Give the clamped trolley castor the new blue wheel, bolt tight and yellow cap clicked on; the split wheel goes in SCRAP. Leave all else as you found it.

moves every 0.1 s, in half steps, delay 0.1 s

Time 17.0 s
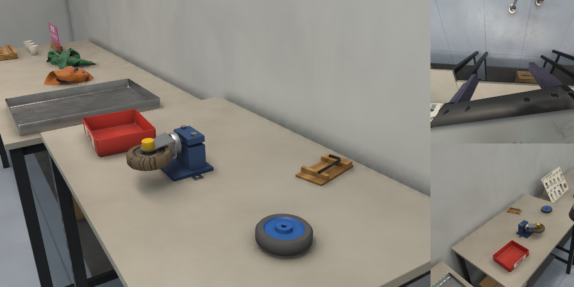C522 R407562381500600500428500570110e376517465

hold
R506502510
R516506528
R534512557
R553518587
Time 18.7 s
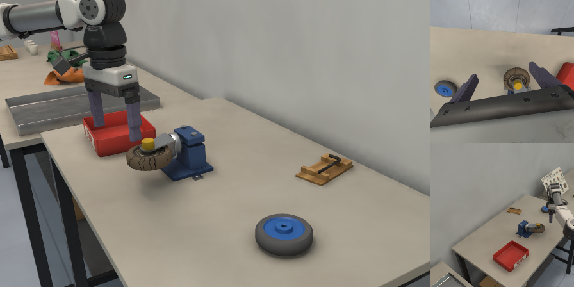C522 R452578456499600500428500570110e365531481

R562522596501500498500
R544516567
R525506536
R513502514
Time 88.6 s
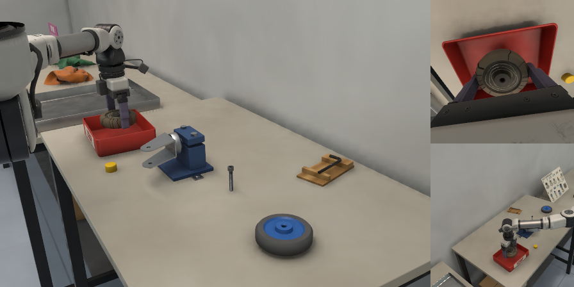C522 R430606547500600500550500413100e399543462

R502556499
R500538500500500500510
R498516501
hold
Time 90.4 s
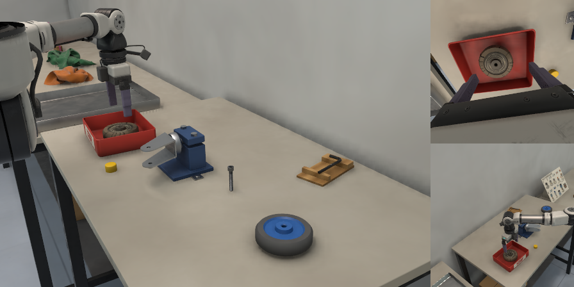C522 R434593541500600500550500413110e394536459

R581464389e461482477
R586482386e475490485
R588490385
R588498385
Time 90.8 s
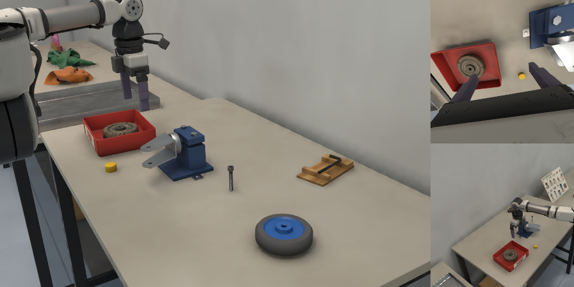C522 R450585520500600501550501413110e386531455

R588500385
R588502385
R588500385500502500500
R588500385
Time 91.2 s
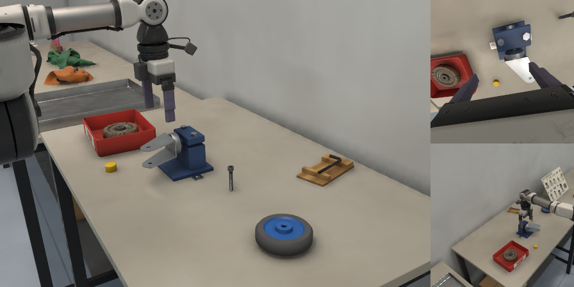C522 R467585497500600500550500413110e386529455

R588500385
R588500385
R586500386
R586502386e572498527
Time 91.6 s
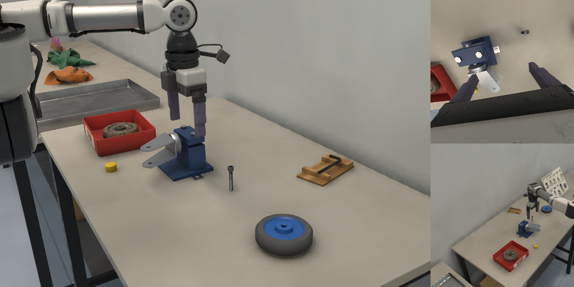C522 R485585473500600501549501413110e395526458

R586504386e585498526
R584512387
R582522388
R582538391
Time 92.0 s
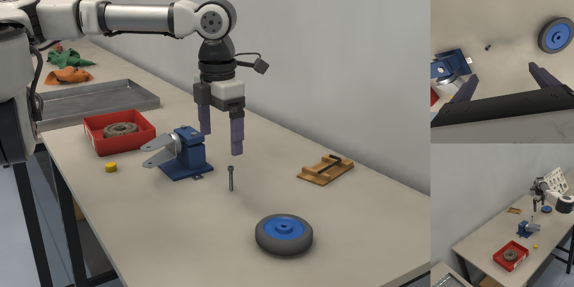C522 R502586450500600501549501413110e412525463

R580552396
R573566403
R563570414
R546558436
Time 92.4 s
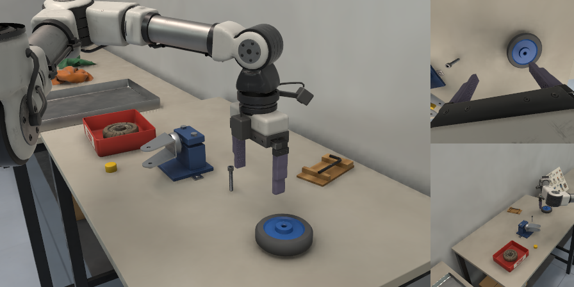C522 R518595429499600501549501413110e436527465

R532540460499502498500
R517520481
hold
hold
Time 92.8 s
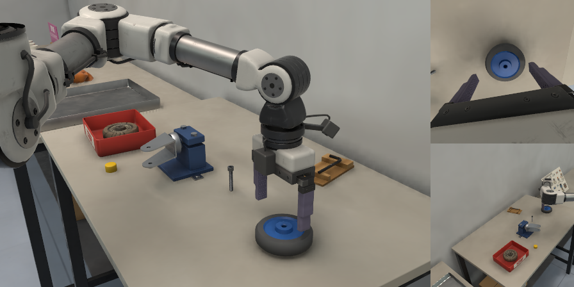C522 R525605419500600500549500413110e448531464

hold
hold
R502512496
R507526491e510520501
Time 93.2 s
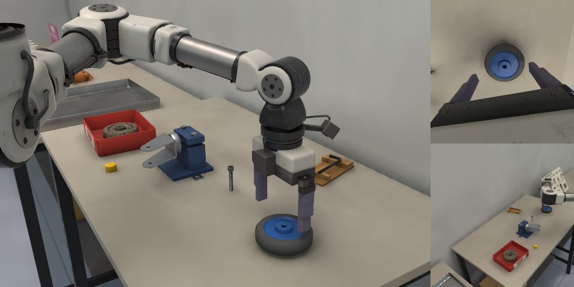C522 R525605419500600500549500413110e448531465

R508544493e514532501
R504552495
R500548500
R500534500
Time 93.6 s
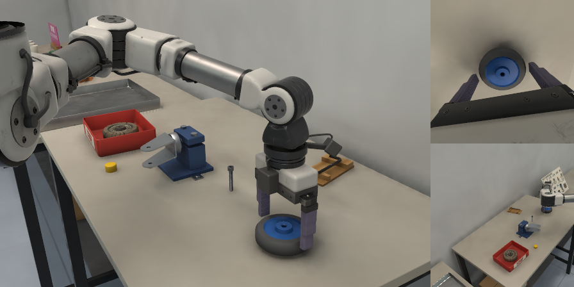C522 R526614418500600500549500413110e450536465

R500518500
hold
hold
R500498500500500500460
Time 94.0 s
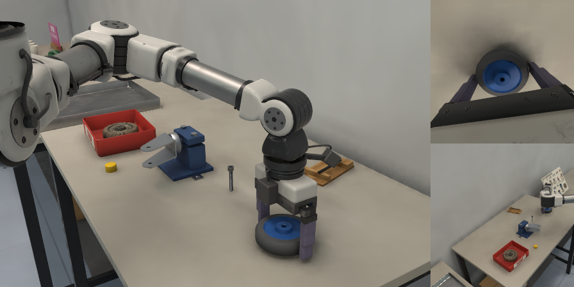C522 R526617418500600501549500413110e451539465

R500498500500500500460
R500500500500500500460
hold
R500500500500500500460
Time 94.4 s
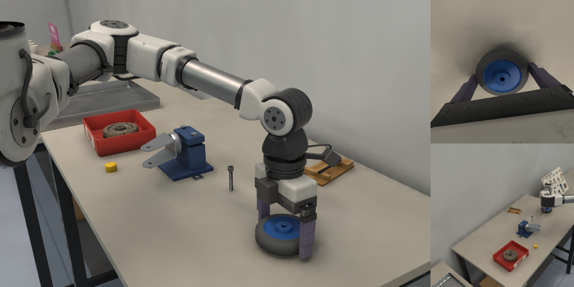C522 R526617418500600501549500413101e451539465

R500500500500500500490
R500500500500500500490
R500500500500500500490
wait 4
R498482501
R497464502
R485446506
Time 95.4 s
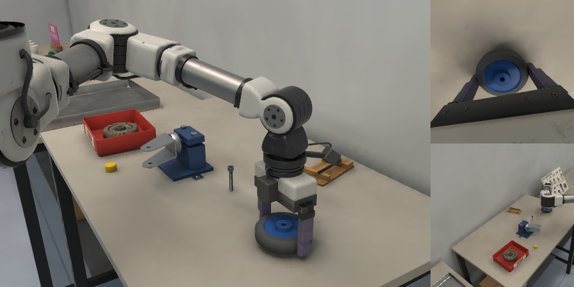C522 R526615418500600500549500413100e450538465

R468442512
R435454524
R405470536
R383484542
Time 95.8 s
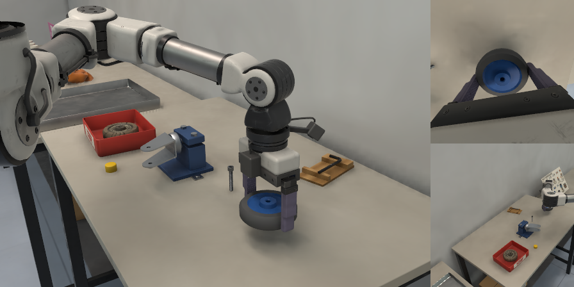C522 R517605421500600501549500413100e442532466

R373492545
R372498546
R372500546
R373500548
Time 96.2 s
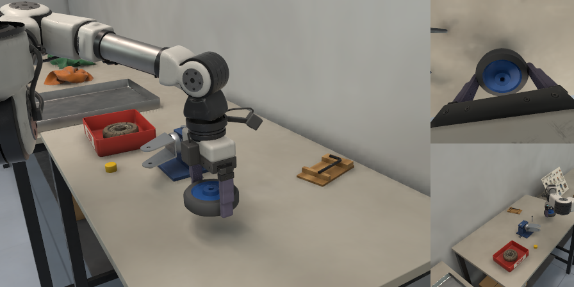C522 R492604431500600500549500413100e412529464

R373500548e342500431
R375500551
R378500556
R381498566501502502500
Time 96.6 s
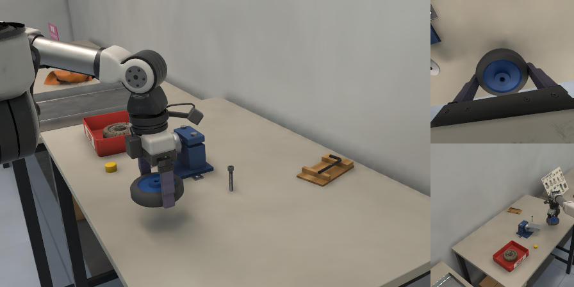C522 R466604441500600500549500413100e380529451

R387498572
R396498580
R416498585
R461498579
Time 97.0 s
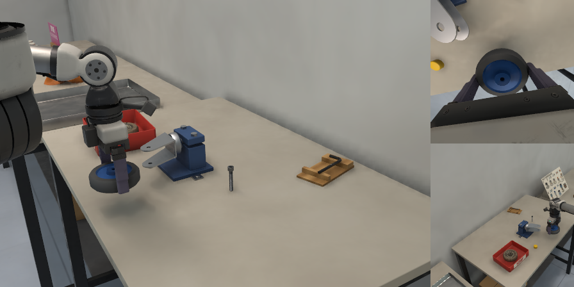C522 R444604456500600500548500412100e359528431

R509498569
R543500553
R553500538
R545500525
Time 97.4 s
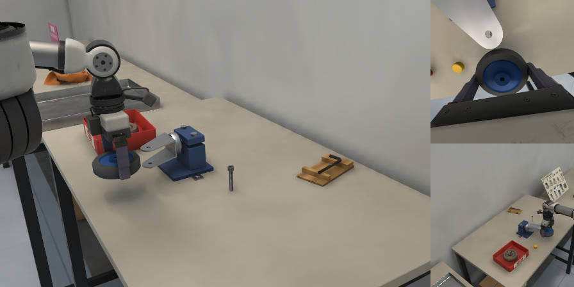C522 R446604469500600500548500412100e361528434

R533498516
R517498509
R507498503
hold
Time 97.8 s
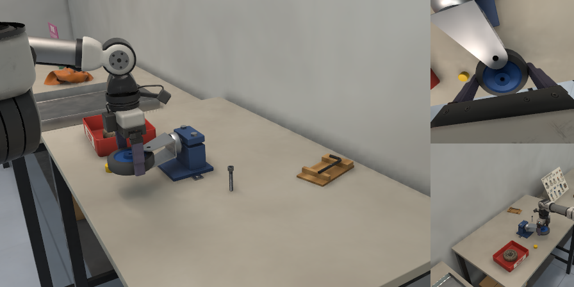C522 R451603472500600500548500412100e367528440

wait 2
R505500501
R510500506
R514500508
R514498508
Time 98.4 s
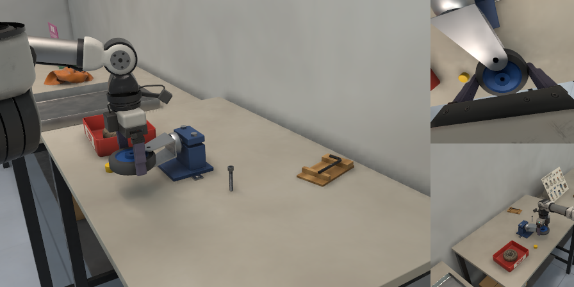C522 R452604472500600500548500412100e368529441

R513498506
R509498507
R504500502
hold
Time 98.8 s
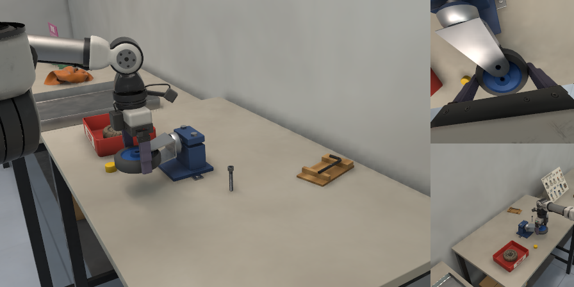C522 R455603474500600500548500412100e370529443

hold
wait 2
R513498506
R523498512
R530500515e522512522
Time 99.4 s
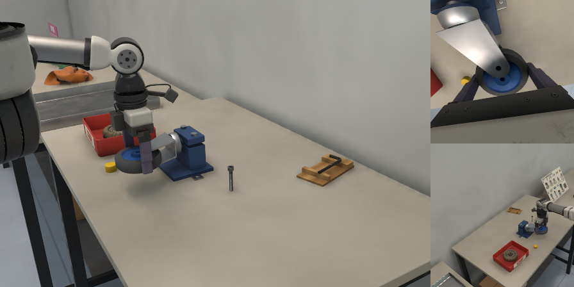C522 R455604474500600500548500412100e371529444

R524500513e520512518
R517500509e514506512
hold
hold
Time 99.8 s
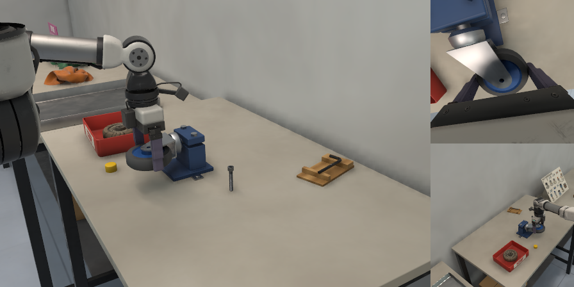C522 R461604477500600500548500412100e375530448

hold
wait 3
R500500500500500500510
hold
hold
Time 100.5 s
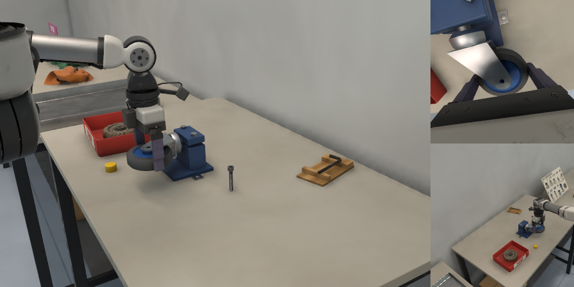C522 R461604477500600500548500412100e375530448

hold
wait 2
R500490500
R500472500
R500450500
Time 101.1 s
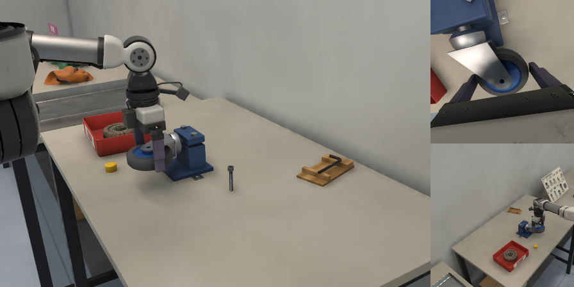C522 R461603477500600500548500412110e375530448

R498430501
R502428499500496500460
R508440498500488500460
R531460493500472500460
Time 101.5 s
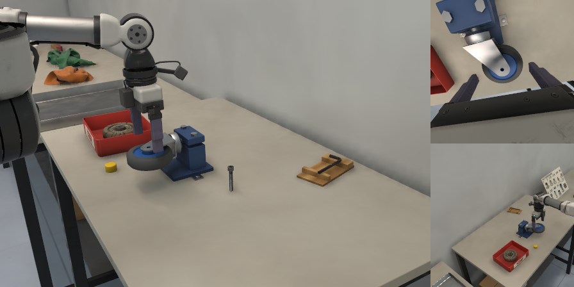C522 R461591477500600500549500413110e375524446

R562478487498452501500
R594490479498434501460
R619496473500418500460
R629506470500410500460
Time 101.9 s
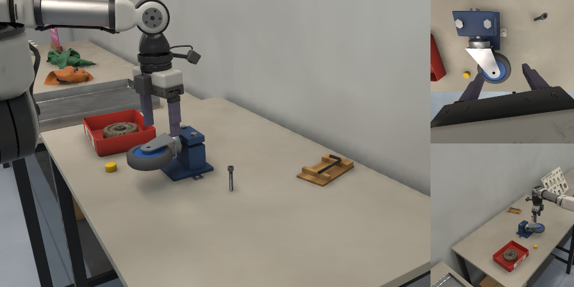C522 R472585474500600500573500431076e384518451

R623520471500406500460
R604542475499408498468
R584560480499412498500
R557564487500428500500
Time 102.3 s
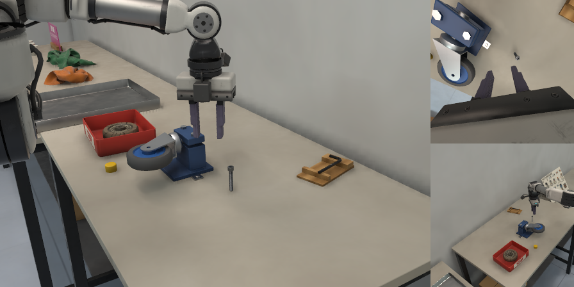C522 R497589468500600500599500488031e407514459

R534554494500450500500
R514534496500472500500
hold
R500504500502496499500
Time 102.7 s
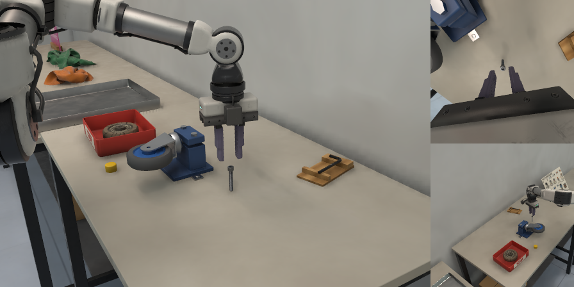C522 R505599467500600500597500526028e417517462

R500500500
R500500500500500500500
hold
hold
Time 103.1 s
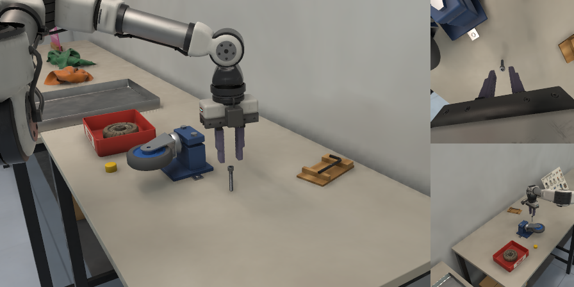C522 R505600467500600500596500527028e417517462

R502510499500500500490
R502520499
R502524499
R500518500
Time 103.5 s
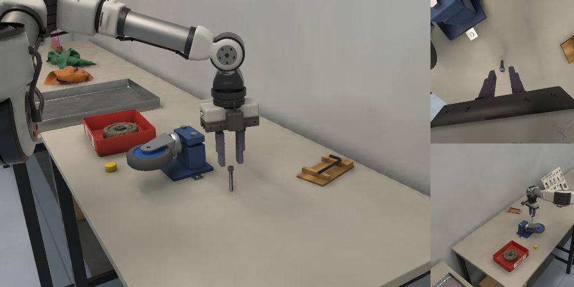C522 R505602466500600500596500527027e418518463

R500514500
R500512500
hold
hold
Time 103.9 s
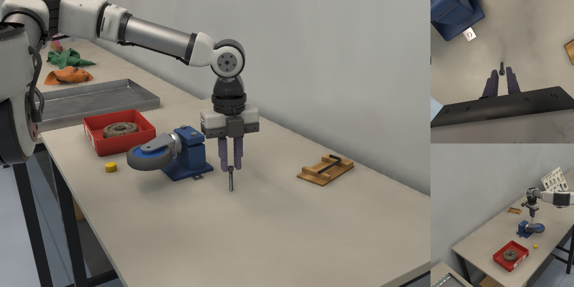C522 R505605466500600500596500527018e418519463

hold
R500500500500500500482
hold
hold
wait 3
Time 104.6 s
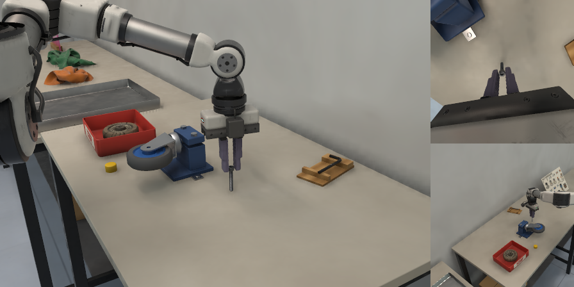C522 R505605466500600500596500527013e418520463

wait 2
R499484498e495500499
R497464499500498500500
R492436502500488500500
R480416505500476500500e468472486
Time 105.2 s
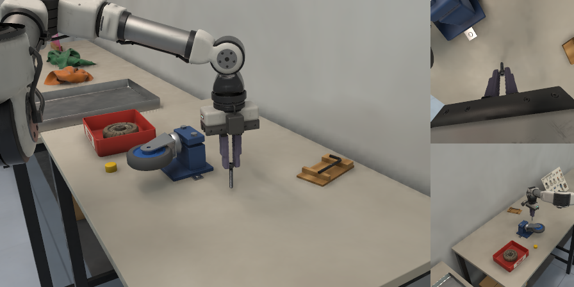C522 R505602466500600500596500528012e417519463

R451410511500460500500e438478481
R421420519500446500500e411492476
R397436526500438500500e396496466
R385452526498438501500e395492456
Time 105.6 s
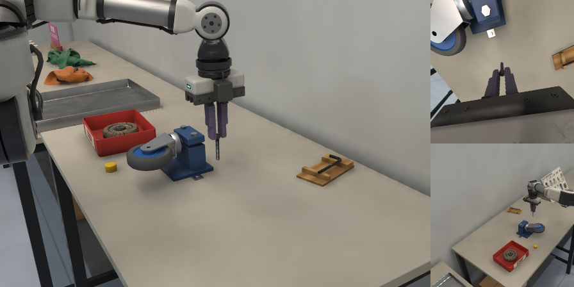C522 R496585468501600501586499551012e406514459

R379462528498440501500e395494448
R381468527499444503500e400512450
R396486525500450500500e417518454
R416504520500460500500e436510459
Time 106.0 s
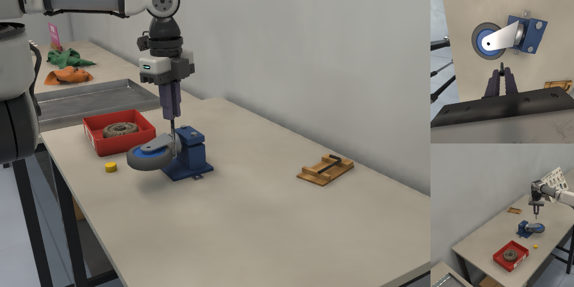C522 R472577474500600500557500582012e384514449

R449522512500476500500e464508475
R477530504499490503500
R497524502
R501510502500500500500
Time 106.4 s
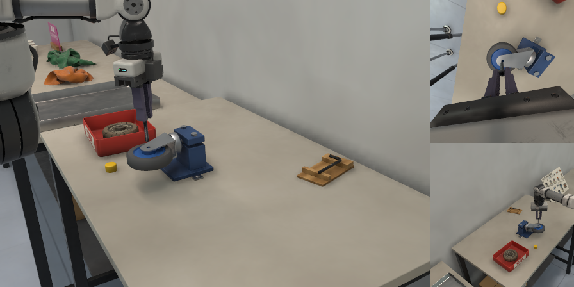C522 R460580477500600500540500592012e375517444

hold
hold
hold
hold
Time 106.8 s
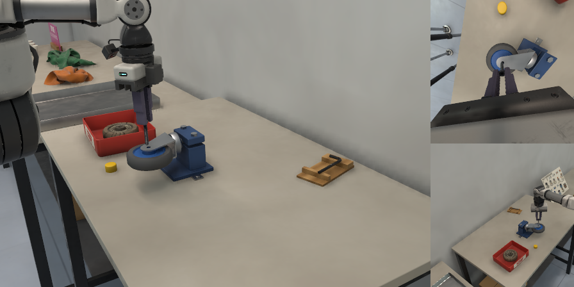C522 R460581477500600500540500592012e375517444

hold
R503508501
R505514501
R505516501
R502512499
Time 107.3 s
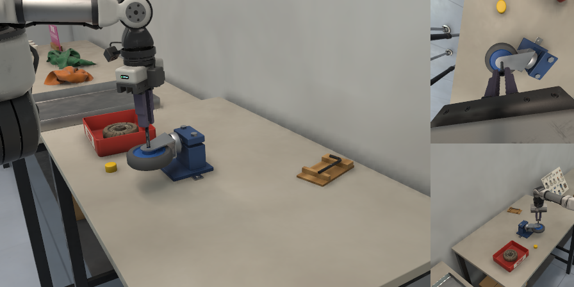C522 R461583477500600500540500592012e376518444

R499510498
R500508500
hold
hold
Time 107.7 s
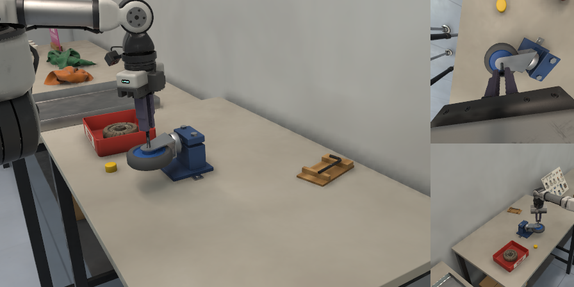C522 R461585477500600500540500592012e376519445

R500500500
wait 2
R500516500
R500530500
R500540500
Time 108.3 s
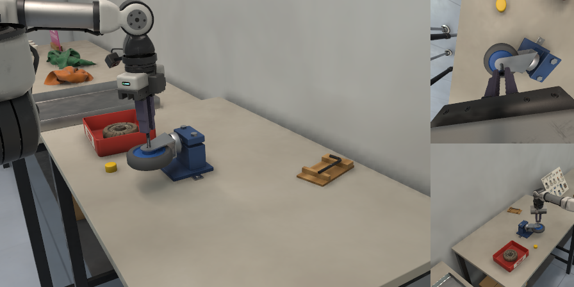C522 R461587477500600500540500592012e376519445

R502536499
R502530499
R502520499
hold
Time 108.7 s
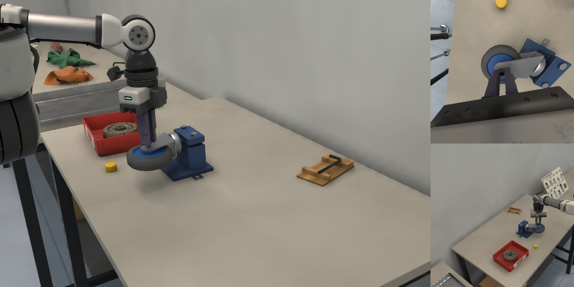C522 R461594477500600500540500592012e376522446

hold
R502504503502548499500
R502504503502598499500
R502502503502626499500e496532505
